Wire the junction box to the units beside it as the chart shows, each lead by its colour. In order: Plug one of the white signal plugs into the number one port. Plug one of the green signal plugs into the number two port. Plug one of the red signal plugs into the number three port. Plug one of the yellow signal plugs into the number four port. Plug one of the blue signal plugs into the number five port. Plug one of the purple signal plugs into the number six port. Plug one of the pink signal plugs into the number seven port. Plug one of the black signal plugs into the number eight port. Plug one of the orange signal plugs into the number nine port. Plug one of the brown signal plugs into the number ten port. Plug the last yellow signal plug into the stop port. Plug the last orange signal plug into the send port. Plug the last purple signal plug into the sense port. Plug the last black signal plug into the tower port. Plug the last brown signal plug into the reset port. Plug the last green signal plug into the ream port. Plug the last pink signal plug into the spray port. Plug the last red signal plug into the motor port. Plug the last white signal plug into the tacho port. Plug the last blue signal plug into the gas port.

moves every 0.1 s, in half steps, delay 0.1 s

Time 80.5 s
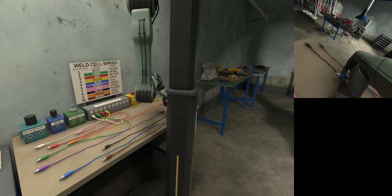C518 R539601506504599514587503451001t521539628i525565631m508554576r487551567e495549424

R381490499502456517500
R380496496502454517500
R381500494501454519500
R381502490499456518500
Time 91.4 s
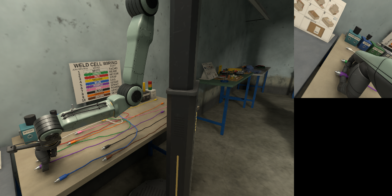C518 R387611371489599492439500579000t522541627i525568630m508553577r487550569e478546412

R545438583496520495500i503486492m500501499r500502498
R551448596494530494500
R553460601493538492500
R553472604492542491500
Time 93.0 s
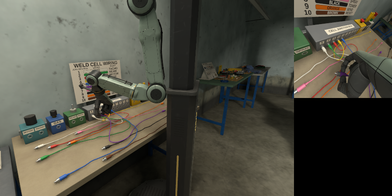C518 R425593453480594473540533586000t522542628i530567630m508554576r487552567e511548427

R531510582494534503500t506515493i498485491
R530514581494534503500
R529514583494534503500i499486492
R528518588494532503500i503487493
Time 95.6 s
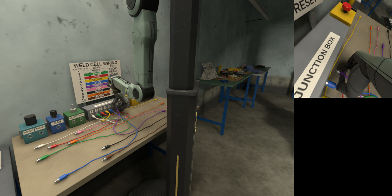C518 R436607506461589478573545551002t525541628i524569631m508554575r487552567e493549432

R489496512508476509500t500507497i502492496m500500501
R490498510t500508496i502491495
R490500510
R492502507t500506497i501493496
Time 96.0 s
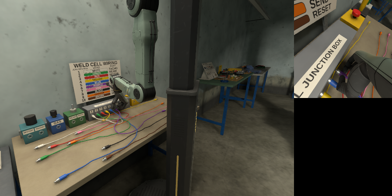C518 R434606508459588475560547565001t525541628i525569631m508554576r487552567e494549431

R494500506499504497500
R493496505499506497500t499507497i501491496
R490496506498510496500t500509496i502490495
R492498507496512495500t500511495i502488494
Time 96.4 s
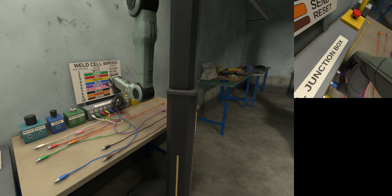C518 R433606509459588476562546563001t524541628i524569631m508554576r487552567e493549433

R492498507t501512494i503487492
Rt502514493i503485491
Rt502514493
Ri502484491
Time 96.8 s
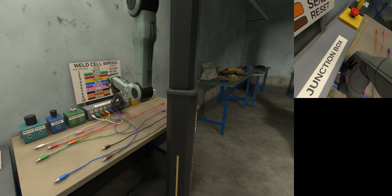C518 R433606509460589476567546558001t523542627i526569631m508554576r487552567e491549435

Ri500484490
R492498507500500500500
R488498509498504499500
R483494513498506499500
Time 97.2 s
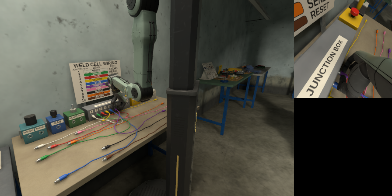C518 R433606509460589476567546558000t523542627i528569631m508554576r487552567e491549435

R479494516
R480496514
hold
hold
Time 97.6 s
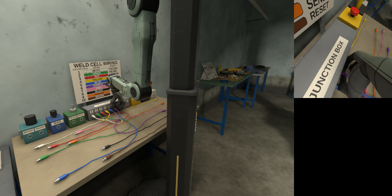C518 R431606511460589476570546555000t522543627i529569630m508554576r487552567e489549437

R493496505
R498496499502496501500
R500496496503490502500
R503498495504486505500
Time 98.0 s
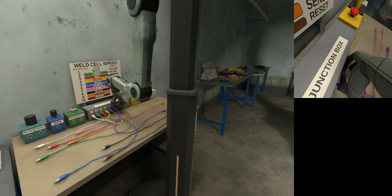C518 R432606510460588476569546556000t523542627i529569630m508554576r487552567e490549436

R503498495504490505500
hold
Rt500514493i499485491
hold
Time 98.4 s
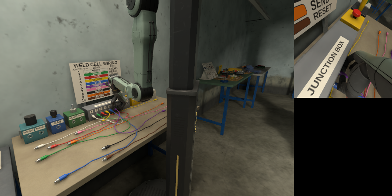C518 R432606510459588476564547561000t524542627i529569630m508554576r487552567e491549434

Rt500513493
Rt501507497i502493497
R502500497t501500500i502499500
Rt501500500i502500500
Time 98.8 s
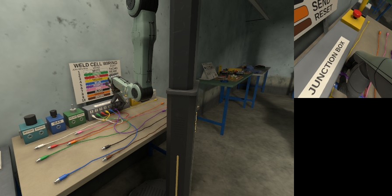C518 R432606510459588476564546561001t523542628i525569630m508554576r487552567e491549435

R499500497t501500500i501500500
Rt500499499i500500499
R500500500i500501499
R511488504t500494501i500505499m500500501r500499501
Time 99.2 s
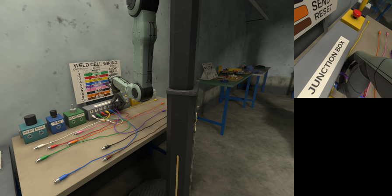C518 R432606510459588476564546561003t524540628i526571631m508554576r487552567e491549435

R528470511t499492501i499509500m500499506r500498506
R558460519501508498500t499495501i498507500m500500507
R590460528503518495500t499499500i498503500m500500507r500499506
R605468534507530492500i498499500m500500507r500499506
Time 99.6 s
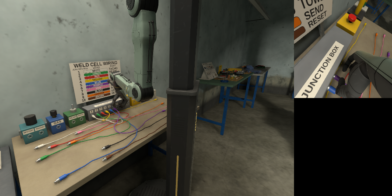C518 R438601513459588477566546560014t523533628i525579630m508553581r487550572e492549434

R606478535509542489500i499499500m500499506r500499506
R605486537508550486500m500499504r500499504
R604490541507552483500r500499502
R604494541505552482500
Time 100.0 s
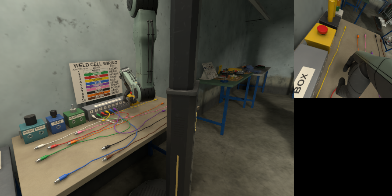C518 R462595521461592494583538540012t523534628i524578630m508553589r487549579e495549432

R603496542504552481500r500500501
R604498543504552481500
R604498543502552480500
R604500541499554481500
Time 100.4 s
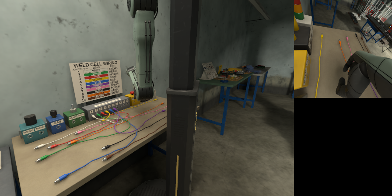C518 R485594532473596510596527505012t523534628i524578630m508552589r487549580e493549438

R604502543499554481500
R605504542497552482500
R604504539494552483500
R604506536494552483500
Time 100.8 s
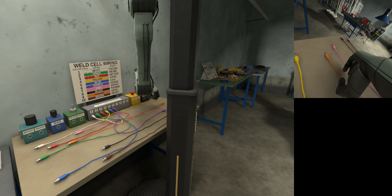C518 R509595541490598516593515466012t523534628i524578630m508552589r487549580e493546453

R605508534494550483500
R608512529494542487500
R613520523494532490500
R599528515497522494500
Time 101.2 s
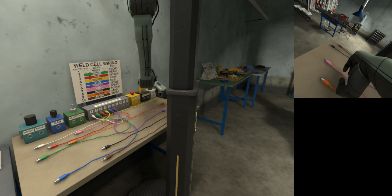C518 R533597548505599512576504435012t523534628i524578630m508552589r487549580e498539473

R566534505
R534528501
R512514500500500496500
R500502500
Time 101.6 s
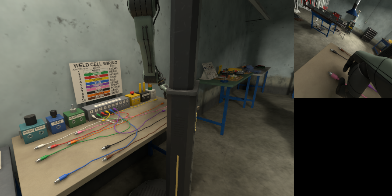C518 R549604550508599509569501428012t523534628i524578630m508552589r487549580e505535480

hold
hold
R509510508500502500500
R519522515500506500500
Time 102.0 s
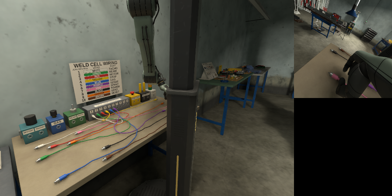C518 R549604551510599509569500428012t523534628i524578630m508552589r487549580e505535481

R516532516502506501500
R510540510502504501500
R505538503500502500500
R500530500
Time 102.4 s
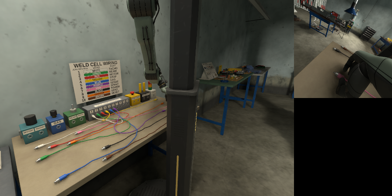C518 R552611553510599509566500425012t523534628i524578630m508552589r487549580e507530488

R498516499
hold
R500504500
Rt499500501
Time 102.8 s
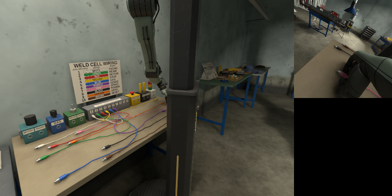C518 R552615554510599509566500425012t523534628i524578630m508552589r487549580e508528490

hold
Rt500501501i500499501
Rt500504501i500496501
hold
Ri500495500
Rt500502500i501495500
Ri501495500
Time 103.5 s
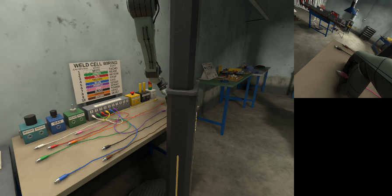C518 R552615554510599509566500425006t522538629i524574631m508552589r487549580e508528490

Rt500502500i501495500
Rt500498500i499500500
Rt501504498i501495498m500500499r500500498
Rt501510495i502490494m500500496r500500496
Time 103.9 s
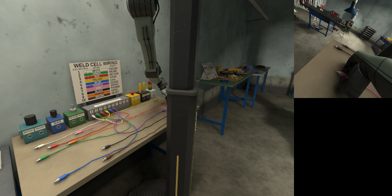C518 R552615554510599509566500425003t522539628i524570630m508552589r487549580e508528490

Rt502515493i503486492
Ri502488493m500500496r500500496
Rt502515494i502486494m500500496r500500497
Rm500500496r500500497
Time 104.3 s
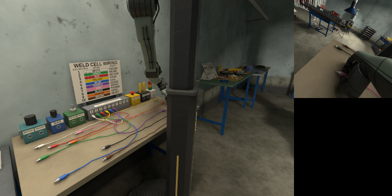C518 R552615554510599509566500425000t522541627i525568629m508553585r487549576e508528490

Rm500500496r500501497
Ri501486492m500500496r500501497
R497488498
R491464495m500500497r500501497
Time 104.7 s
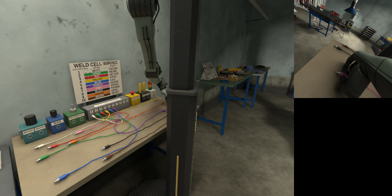C518 R552615554510599509566500425000t522541627i529567630m508553580r487550571e508528490

R482448492502496501500
R468450487502492501500t505514493i493489493m500501498r500501498
R461454480501488503500
R458456481502486504500t506514493i493488492m500501499r500501499
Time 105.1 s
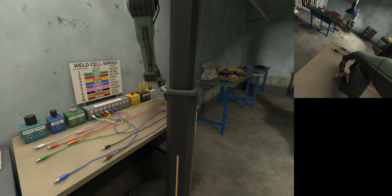C518 R548606552509599511568501427000t520542627i534565629m508553577r487551569e505534482

R450462478503480506500
R440470473502472508500
R433472469502468508500t507515492i494487491
R420474463505462512500
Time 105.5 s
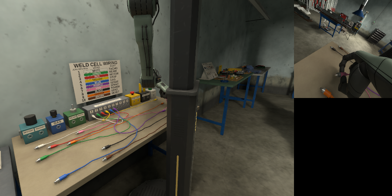C518 R537597547503599514579506439000t520542627i534565629m508554576r487552568e500541469

R406478458505454515500
R398484453503450515500t506515493i502488493
R398490453500450516500
R397498455499450518500
